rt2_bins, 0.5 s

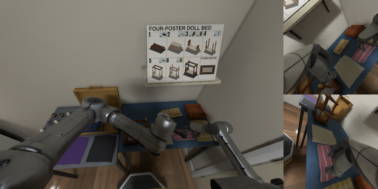R 405 -387 59, 0 0 -100, 60 80 0, 37, tips 14 24 134, 26 77 136, 7 77 135, -11 43 71. L 399 -154 233, 0 0 -100, -95 32 0, 32, tips 15 -26 134, 26 -75 135, 7 -75 136, -11 -43 72. Base. Head -4 45. Camera 135 -9 785, 70 -5 -71, -7 -100 0

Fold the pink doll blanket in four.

0 139 139 123 127 128 191 166 128 128 128 128 128 128 128 128 128 128 128 128 128 128 128 128 128 128 175 128 128 128 128 128 128 128 128 128 128 128 128 128 128 128 128 128
